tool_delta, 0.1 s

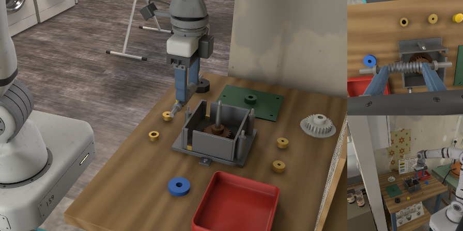R 30 391 677, 0 100 1, 38 -1 92, 59. Base. Camera 1412, 0 56 83, 100 0 0

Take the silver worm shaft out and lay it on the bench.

R516447506500500500490 B500500500
